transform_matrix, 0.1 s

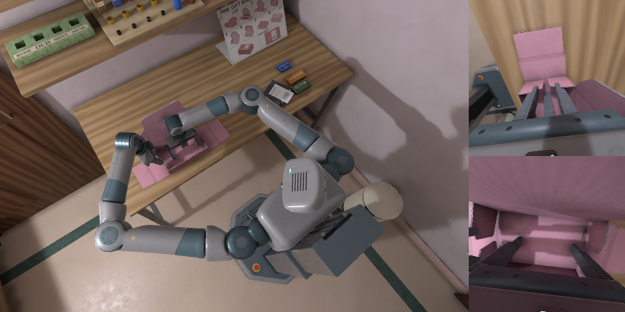R 600 170 15, 0 0 -100, -7 -100 0, 128. L 613 304 77, 0 -21 -98, 100 -6 1, 43. Base. Camera 42 302 1205, 30 -24 -92, -61 -79 1
right matrix: 0.997 -0.073 0.005 0.600 -0.073 -0.997 -0.001 0.170 0.005 0.001 -1.000 0.015; gripper: 0.128
left matrix: 0.058 0.998 0.001 0.613 0.976 -0.057 -0.212 0.304 -0.212 0.013 -0.977 0.077; gripper: 0.043
base: 0.000 0.000 0.000

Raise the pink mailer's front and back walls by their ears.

right matrix: 0.997 -0.075 0.003 0.601 -0.075 -0.997 -0.002 0.167 0.003 0.001 -1.000 0.067
left matrix: 0.055 0.998 -0.012 0.615 0.976 -0.056 -0.211 0.304 -0.211 0.000 -0.978 0.063; gripper: 0.037
